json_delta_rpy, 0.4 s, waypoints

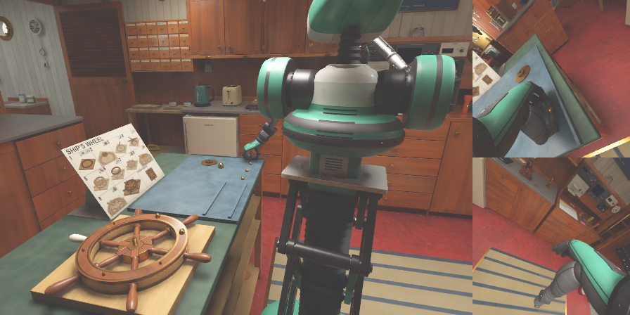R 596 14 471, 0 0 -100, 100 0 0, 96, tips 15 -12 123, 21 106 124, 4 106 125, -13 107 122, -28 104 102. L 492 491 5, 0 0 -100, 21 -98 0, 3, tips 18 -33 106, 18 -59 108, 7 -43 65, -10 -40 58, -21 -40 53. Base. Camera -876 -70 558, 85 40 -34, 42 -91 -2

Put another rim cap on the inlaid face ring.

{"right": {"position": {"x": 0.0, "y": 0.1, "z": 0.0}}, "left": {"position": {"x": -19.9, "y": 3.3, "z": 44.4}, "rotation": {"roll": 0.0, "pitch": 0.1, "yaw": 1.0}, "grip": 0.00, "thumb": {"thumb_x": 0.3, "thumb_y": -5.8, "thumb_z": -2.3}, "index": {"index_x": 1.1, "index_y": 6.7, "index_z": -3.5}, "middle": {"middle_x": 0.0, "middle_y": -1.0, "middle_z": -2.0}, "ring": {"ring_x": 0.1, "ring_y": -0.9, "ring_z": -0.8}, "little": {"little_x": 0.2, "little_y": -0.7, "little_z": -0.9}}}
